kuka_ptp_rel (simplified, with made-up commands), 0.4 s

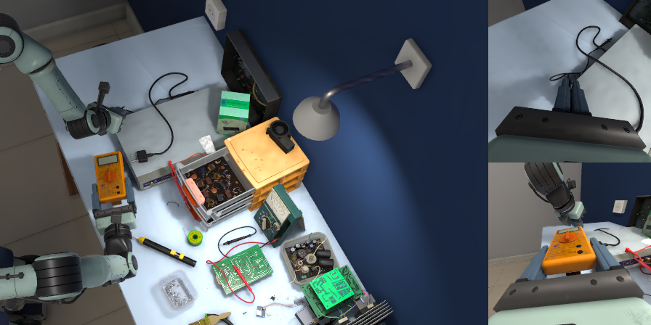R joints -8 60 1 96 83 69 10, 347 155 93, -10 99 -1, 98 10 17, 75. L joints 28 24 18 124 63 -54 141, 365 400 70, 37 61 -70, 86 -52 0, 8. Torso joints 287. Camera 426 -664 1654, 15 49 -86, 99 -10 12

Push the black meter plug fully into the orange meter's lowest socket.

R: GRIP(65.5)
L: PTP_REL {A1 5.59, A2 -8.63, A3 -1.31, A4 6.66, A5 -6.14, A6 14.30, A7 -5.46}
L: GRIP(0.0)
